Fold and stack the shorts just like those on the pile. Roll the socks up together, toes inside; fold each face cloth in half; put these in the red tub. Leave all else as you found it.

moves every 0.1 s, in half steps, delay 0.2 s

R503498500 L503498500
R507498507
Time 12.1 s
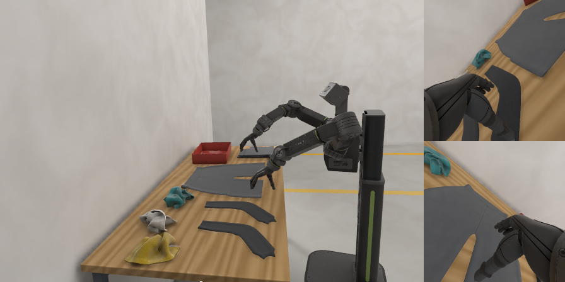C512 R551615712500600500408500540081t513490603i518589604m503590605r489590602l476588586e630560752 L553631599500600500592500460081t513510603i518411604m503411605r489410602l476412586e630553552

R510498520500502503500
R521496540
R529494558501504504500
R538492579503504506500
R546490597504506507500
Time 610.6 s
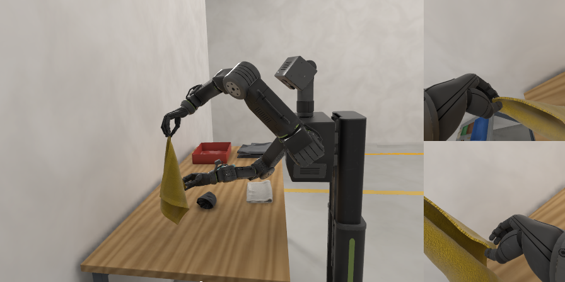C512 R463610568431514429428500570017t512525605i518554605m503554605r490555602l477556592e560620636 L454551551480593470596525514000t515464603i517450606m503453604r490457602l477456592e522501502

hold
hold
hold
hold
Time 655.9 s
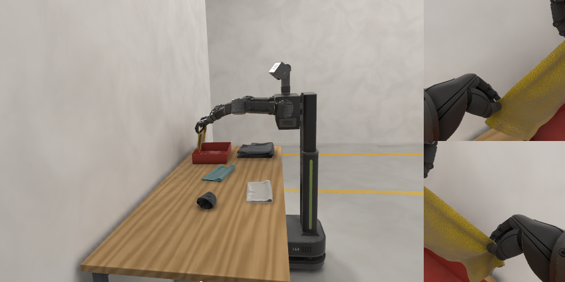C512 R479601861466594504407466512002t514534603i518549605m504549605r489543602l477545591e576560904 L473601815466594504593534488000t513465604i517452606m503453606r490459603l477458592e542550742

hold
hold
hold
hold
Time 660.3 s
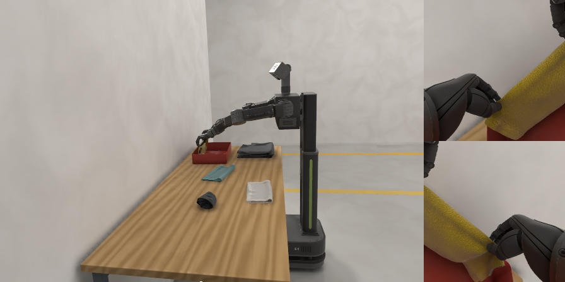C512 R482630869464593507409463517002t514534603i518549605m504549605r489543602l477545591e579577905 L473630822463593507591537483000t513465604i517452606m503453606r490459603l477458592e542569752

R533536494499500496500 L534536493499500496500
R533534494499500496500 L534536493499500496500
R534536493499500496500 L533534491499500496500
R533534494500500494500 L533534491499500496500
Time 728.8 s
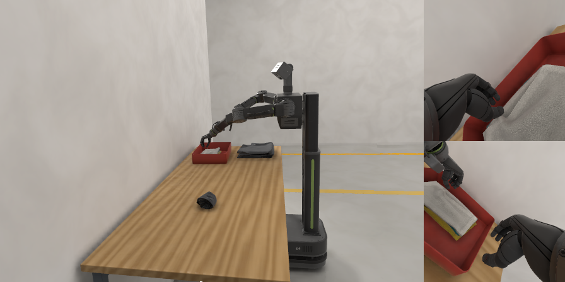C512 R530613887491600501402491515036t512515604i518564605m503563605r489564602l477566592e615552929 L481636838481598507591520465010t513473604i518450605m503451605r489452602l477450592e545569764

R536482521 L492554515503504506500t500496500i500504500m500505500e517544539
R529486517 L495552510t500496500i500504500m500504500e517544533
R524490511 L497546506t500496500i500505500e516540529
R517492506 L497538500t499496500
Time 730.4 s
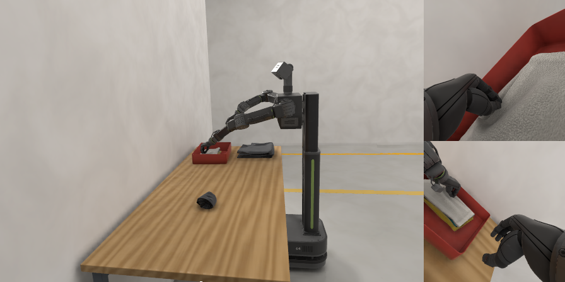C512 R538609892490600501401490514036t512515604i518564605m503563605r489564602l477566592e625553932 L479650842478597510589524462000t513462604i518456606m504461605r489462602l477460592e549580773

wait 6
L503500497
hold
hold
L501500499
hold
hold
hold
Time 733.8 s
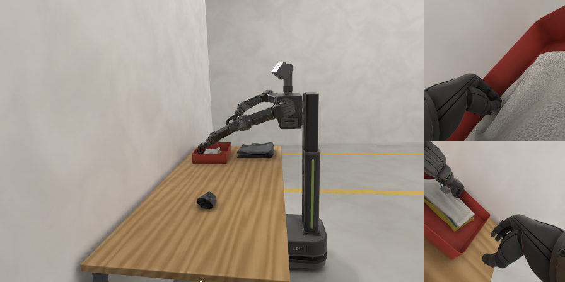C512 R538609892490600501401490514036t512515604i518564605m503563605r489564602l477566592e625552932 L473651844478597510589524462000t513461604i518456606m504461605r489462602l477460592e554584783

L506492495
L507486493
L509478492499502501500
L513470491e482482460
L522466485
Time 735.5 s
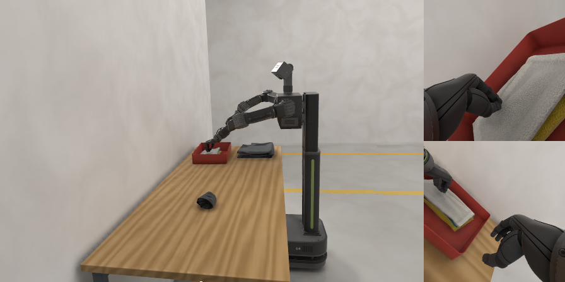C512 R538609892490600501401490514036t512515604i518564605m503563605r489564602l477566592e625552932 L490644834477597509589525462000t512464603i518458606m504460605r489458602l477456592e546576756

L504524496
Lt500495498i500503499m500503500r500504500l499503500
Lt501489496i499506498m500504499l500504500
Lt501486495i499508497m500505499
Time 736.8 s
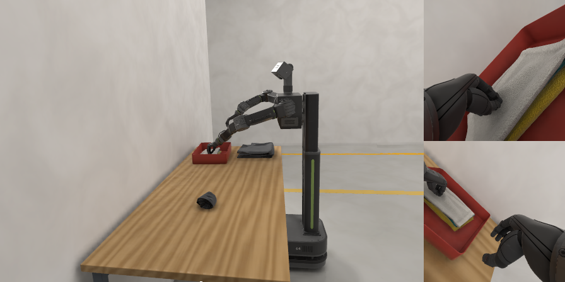C512 R538609892490600501401490514036t512515604i518564605m503563605r489564602l477566592e625552932 L492649833477597509589524462000t512461603i519457606m504461605r489462602l477460592e546579756

L499502499
L494502500
L487502501
L486502502
L484502504
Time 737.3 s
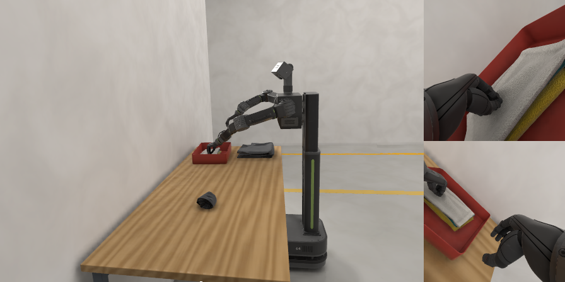C512 R538609892490600501401490514036t512515604i518564605m503563605r489564602l477566592e625552932 L491650834478597510589524462000t512461603i519457606m504461605r489462602l477460592e547580756

L484502504
L483502502
L483502502
L484502504
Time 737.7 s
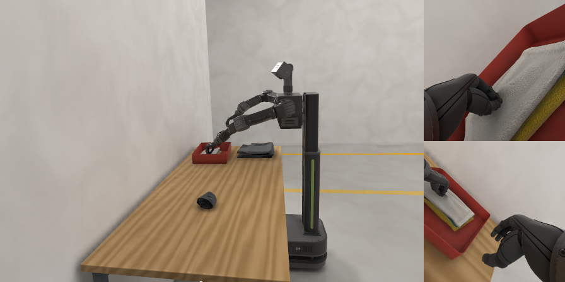C512 R538609892490600501401490514036t512515604i518564605m503563605r489564602l477566592e625552932 L488650834478597510589524462000t512461603i519457606m504461605r489462602l477460592e547580759

L484502504
L484502504
L484502504
L483502505
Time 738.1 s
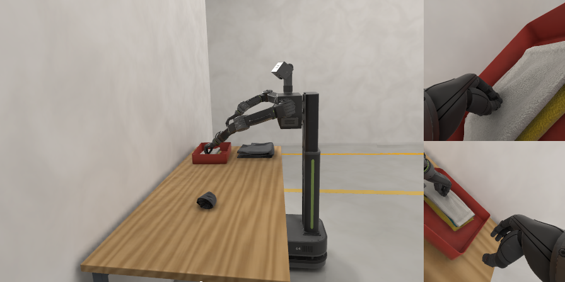C512 R538609892490600502401490514036t512515604i518564605m503563605r489564602l477566592e625552932 L485651835478597510589524462000t512461603i519458606m504461605r489462602l477460592e547581761

L483502505
L484500504
L486498502
L486496502
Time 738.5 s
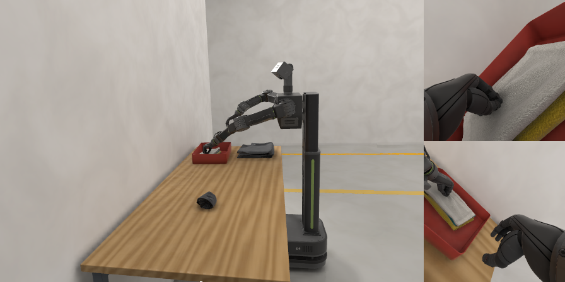C512 R538609892490600502401490514036t512515604i518564605m503563605r489564602l477566592e625552932 L483651836478597510589524462000t512461603i519458605m504461605r489462602l477460592e548582764

L486496502
L486498502
L487498504
L487500504
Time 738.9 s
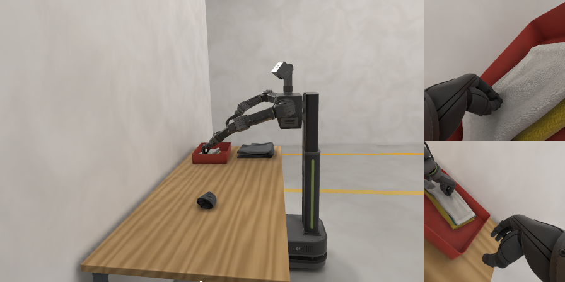C512 R538609892490600502401490514036t512515604i518564605m503563605r489564602l477566592e625552932 L480651837478597510589524462000t512461603i519458605m504461605r489462602l477460592e548582766

L487500504
L486500502
L487498504
L487498504
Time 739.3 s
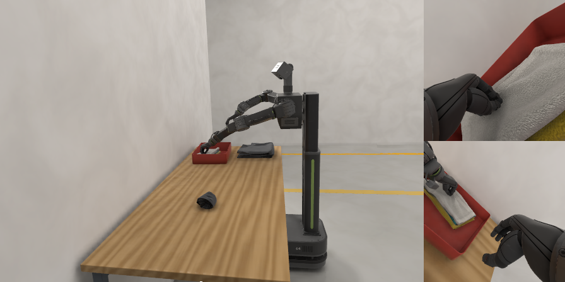C512 R538609892490600502401490514036t512515604i518564605m503563605r489564602l477566592e625552932 L478651838478597509589524462000t512461603i519458605m504461605r489462602l477460592e549582769

L486498502
L487500504
L487500504
L490500501
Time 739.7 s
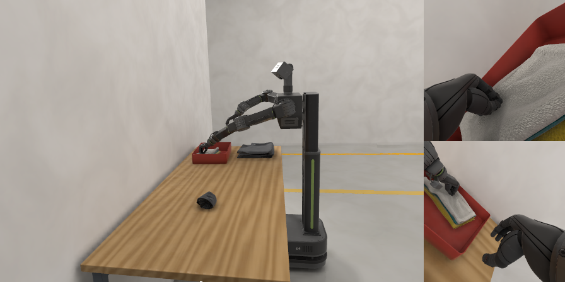C512 R538609892490600502401490514036t512515604i518564605m503563605r489564602l477566592e625552932 L475651839478597510589524462000t512461603i519458605m504461605r489462602l477460592e550583773

hold
hold
hold
hold
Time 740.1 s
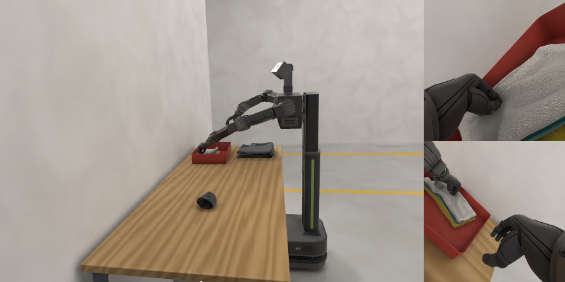C512 R538609892490600501401490514036t512515604i518564605m503563605r489564602l477566592e625552932 L474651839478597510589524462000t512461603i519458605m504462605r489462602l477460592e551584775

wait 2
L507498496
L512500495
L513500493
L514502492
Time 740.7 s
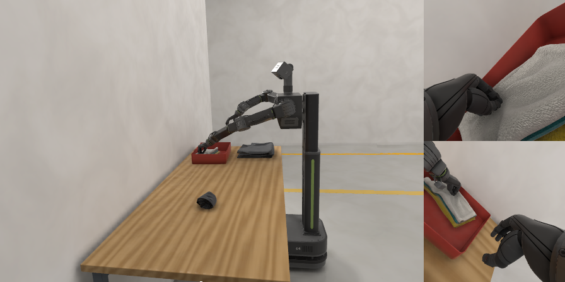C512 R538609892490600501401490514036t512515604i518564605m503563605r489564602l477566592e625552932 L474651839478597509589524462000t512461603i519458605m504462605r489462602l477460592e550583774

L516500494
L517500492
L517502492
L517502492
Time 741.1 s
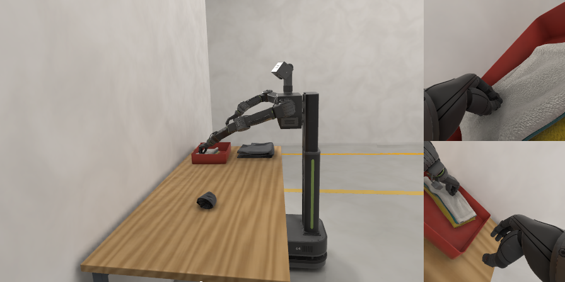C512 R538609892490600501401490514036t512515604i518564605m503563605r489564602l477566592e625552932 L476651839478597509589524462000t512461603i519458605m504461605r489462602l477460592e550583771

L516502494
L516502494
L516502494
L516502494
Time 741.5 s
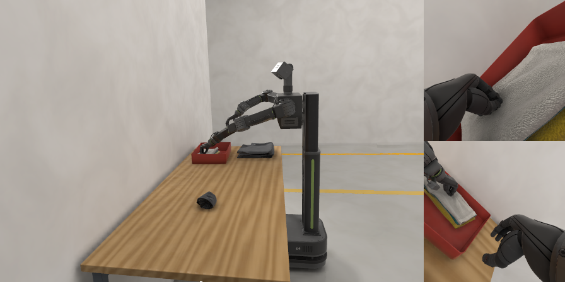C512 R538609892490600501401490514036t512515604i518564605m503563605r489564602l477566592e625552932 L478652838478597510589524462000t512461603i519458606m504461605r489462602l477460592e549583769

L516502494
L517502492
L517504492
L517504492
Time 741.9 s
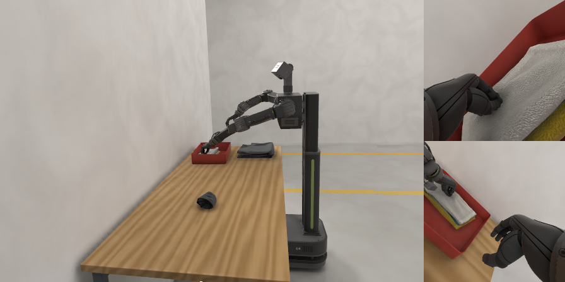C512 R538609892490600501401490514036t512515604i518564605m503563605r489564602l477566592e625552932 L480652837478597510589524462000t512461603i519458606m504461605r489462602l477460592e548583766

L516502494
L516502494
L516502494
L514504492
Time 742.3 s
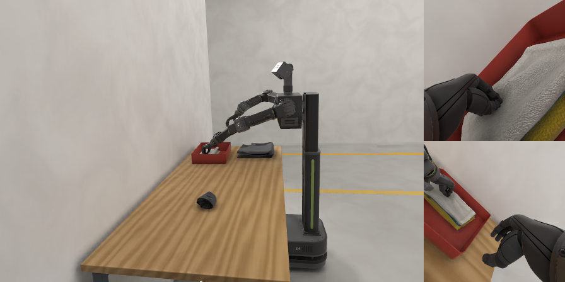C512 R538609892490600501401490514036t512515604i518564605m503563605r489564602l477566592e625552932 L482652837478597510589524462000t512460603i519457606m504461605r489462602l477460592e548583764

hold
hold
hold
L503502497
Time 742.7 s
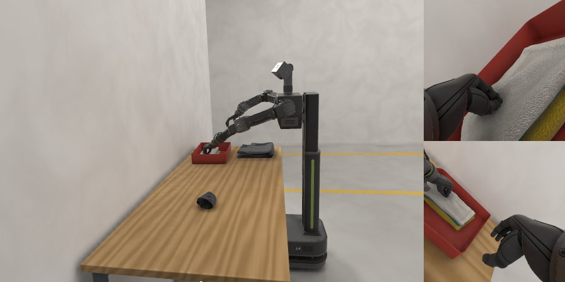C512 R538609892490600501401490514036t512515604i518564605m503563605r489564602l477566592e625552932 L484652836478597510589524462000t513460603i519457606m504461605r489462602l477460592e548583763

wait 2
L503492497
L503486497
L503474497
L503464497500498500500
L503452497499498499500t501493497i498507497m500501498r500497500l499497500
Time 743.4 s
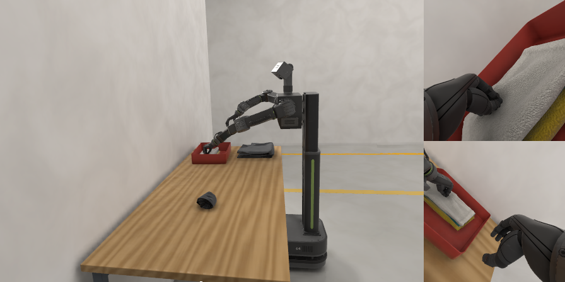C512 R538609892490600501401490514036t512515604i518564605m503563605r489564602l477566592e625552932 L484651836478597510589524462000t513460603i519457606m504461605r489462602l477460592e548582762

L502442496499498496500t501500500i499502499m500497500r500495500l500497500
L503436492496496493500t500511501i499494499m500493499r500488500l499491500
L506434486495494488500t500506501i499498499m500494500r500494500l499495500e488450490
L509434481495492486500t500511502i499494500m500491501r500492500l500492500e489448485
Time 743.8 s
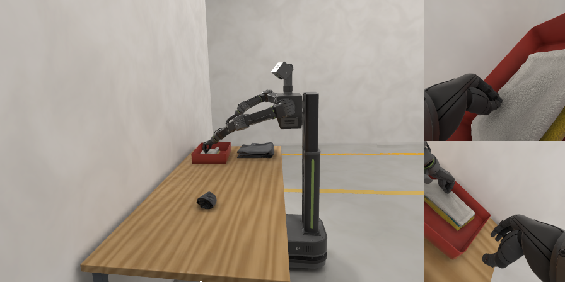C512 R538609892490600501401490514036t512515604i518564605m503563605r489564602l477566592e625552932 L484643836479598508590522463000t513461603i519455606m504459605r489457602l477457592e546578760

L511436476495492486500t500504501i499497500m500495501r500498500l500496500e489448485
L512440472495492486500t500508500i499493500m500491500r500493500l500494500
L514440471494492484500t500502500i500499500m500497500r500498500l500497500
L514440468494492481500t500507500i500494500m500493500r500493500l500494500
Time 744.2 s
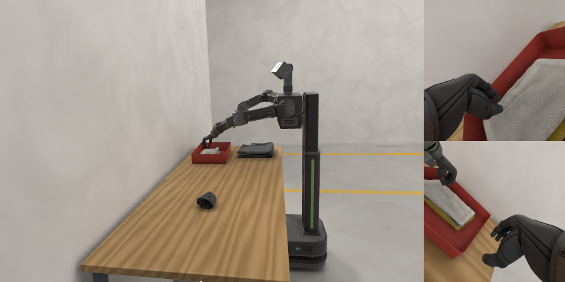C512 R538609892490600501401490514036t512515604i518564605m503563605r489564602l477566592e625552932 L486633833486599505593515466008t513471605i518450605m504451605r489450602l477449592e544570757

L514440468494490481500t500503500i500498500m500498500r500498500l500496500
L511440468494490479500t500508500i500492500m500493500r500492500l500493500
L510444466494488479500t500502500i500498500m500499500r500498500l500498500
L508448468494490479500t500506500i500493500m500494500r500494500l500493500
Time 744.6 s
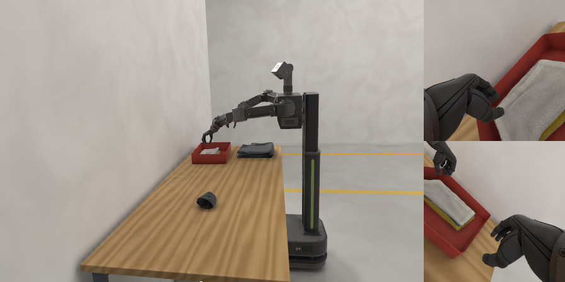C512 R538609892490600501401490514036t512515604i518564605m503563605r489564602l477566592e625552932 L488624828496600501596504471019t513476604i518445605m504445605r489445602l477443592e544563753

L510454472495490480500t500502500i500498500m500498500r500498500l500497500
L508462476495492483500t500507500i500493500m500492500r500493500l500492500
L506472480496494487500t500511500i500489500m500489500r500489500l500489500
L503482486t500516500i500484500m500484500r500487500l500486499
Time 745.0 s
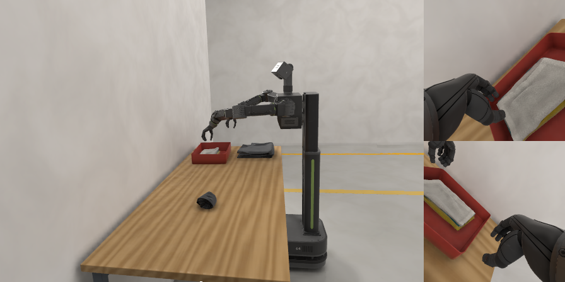C512 R538609892490600501401490514036t512515604i518564605m503563605r489564602l477566592e625552932 L489617824507600499597493476029t512481604i518440605m504440605r489439602l477437592e544559751

L503490492t500518500i500483500m500483500r500485500l500486497
Lr500488500
Lt500507500l500495498
hold
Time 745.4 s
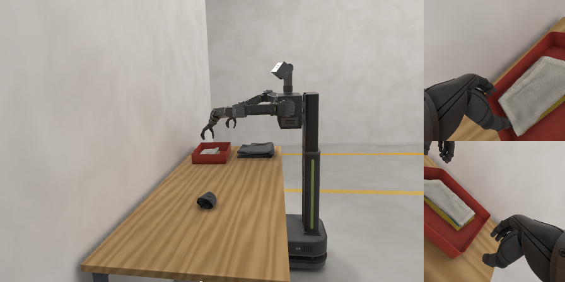C512 R538609892490600501401490514036t512515604i518564605m503563605r489564602l477566592e625552932 L489615822510599498597490478066t512500605i518421605m504421605r489422603l477421590e544558751

hold
hold
B500503500
B499509500
B498516500
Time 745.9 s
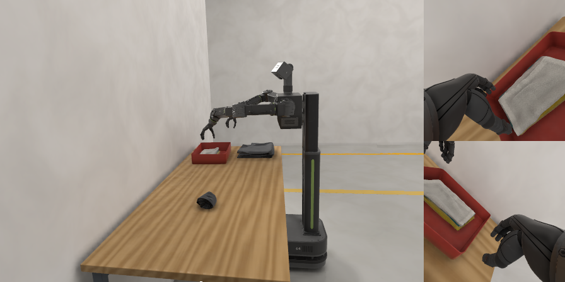C512 R538609892490600501401490514036t512515604i518564605m503563605r489564602l477566592e625552932 L490615822510599497597490478070t512502605i518419605m504419605r489419603l477419589e544558750

R500496492501500501500 B497522499
B496528499
B495534499
B495540500
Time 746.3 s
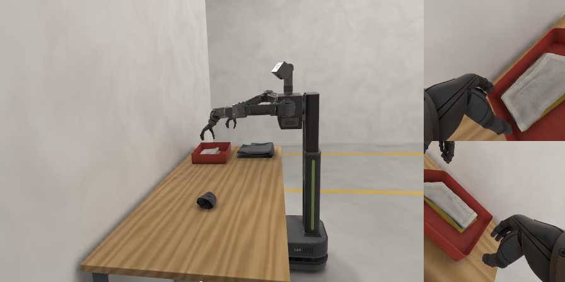C512 R537609884490599502401490514036t512515604i518564605m503563605r489564602l477566592e624552923 L489615815510599497597490477070t512502605i518419605m504419605r489419603l477419589e543558741

B495545499
R502498496 B494550499
B493555499
B492559499
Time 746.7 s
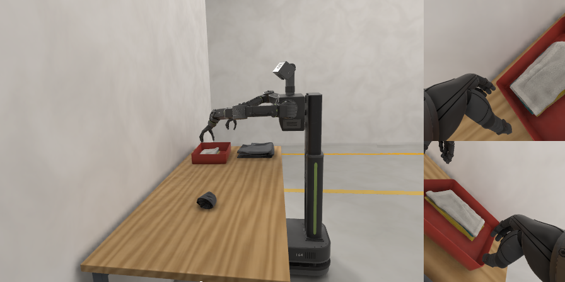C512 R536609867490599502402490514036t512515604i518564605m503563605r489564602l477566592e623552904 L488615798510599497597490477070t512502605i518419605m504419605r489419603l477419589e541558723

B492562499
B492566499
B491569499
B491571498
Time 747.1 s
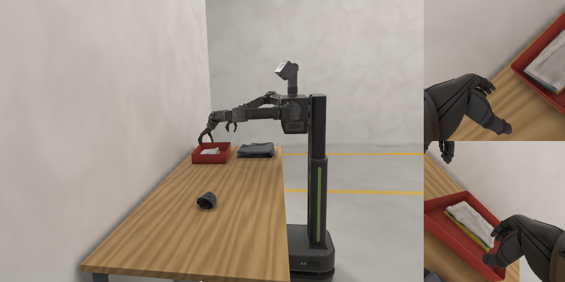C512 R534609841490599502402489514036t512515604i518564605m503563605r489564602l477566592e622552878 L486615772510599497597490477070t512502605i518419605m504419605r489419603l477419589e539558697

B491572498
B491574498
B490574499
B490574499
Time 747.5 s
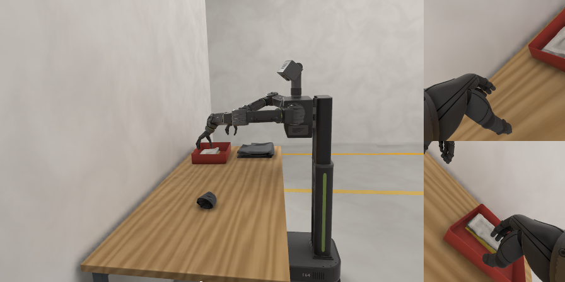C512 R532609811490599502402490515036t512515604i518564605m503563605r489564602l477566592e620552847 L483615742510599497597490476070t512502605i518419605m504419605r489419603l477419589e536558667

B491573499
B491573498
B491571498
B491568499
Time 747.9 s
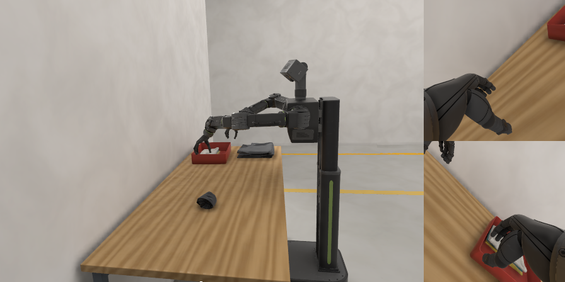C512 R530609780490599502402489515036t512515604i518564605m503563605r489564602l477566592e618552815 L481615711510599497597490476070t512502605i518419605m504419605r489419603l477419589e533558636

B492565499
B492562499
B493558499
B493554499
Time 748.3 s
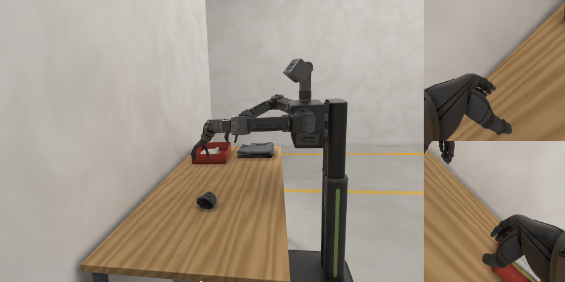C512 R527609751490599502402490516036t512515604i518564605m503563605r489564602l477566592e615552787 L478615683510599497596490476070t512502605i518419605m504419605r489419603l477419589e530558608

B494550499
B494544499
B495538499
B496533499
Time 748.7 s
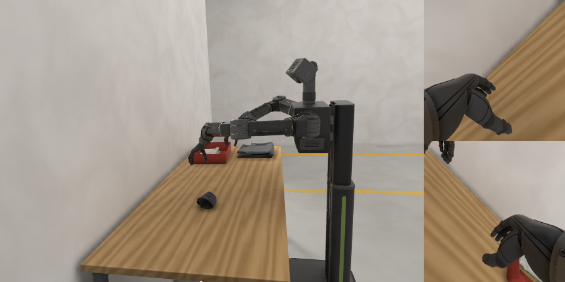C512 R525609729490599502402490516036t512515604i518564605m503563605r489564602l477566592e614552766 L476615661510599497596490475070t512502605i518419605m504419605r489419603l477419589e528558586

B497528499
B497521500
B498514500
B499508500
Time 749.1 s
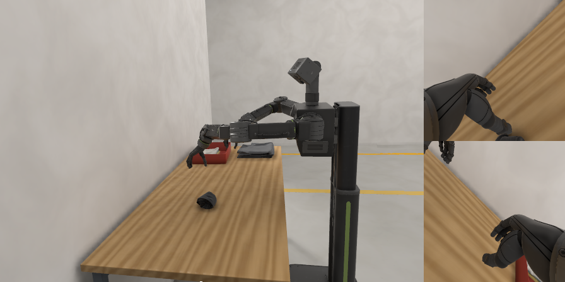C512 R524609716490599502402490516036t512515604i518564605m503563605r489564602l477566592e613552754 L474615648510599497596490475070t512502605i518419605m504419605r489419603l477419589e527558574

hold
hold
hold
hold
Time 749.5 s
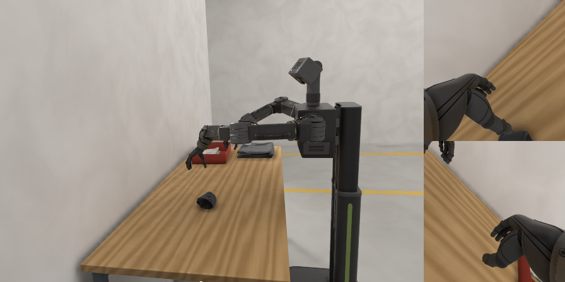C512 R524609713490599502402490516036t512515604i518564605m503563605r489564602l477566592e612552751 L474615645510599497596490475070t512502605i518419605m504419605r489419603l477419589e527558572

hold
hold
hold
hold
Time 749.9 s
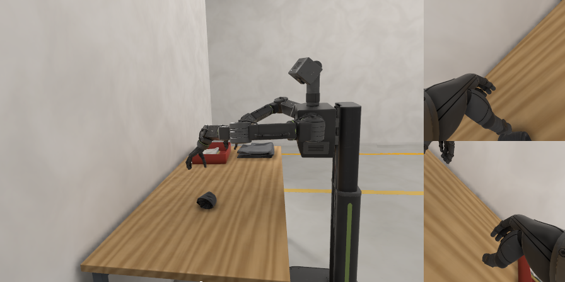C512 R524609713490599502402490516036t512515604i518564605m503563605r489564602l477566592e613552752 L474615645510599497596490475070t512502605i518419605m504419605r489419603l477419589e527558572

L505502493t500501500r500499500l500499500
L508506485501500501500t500502500i500498500m500498500r500498500l500498499
L510514475501500504500
L514520468501498504500t500503500i500497500m500497500r500497500l500497499
L516526458501498504500
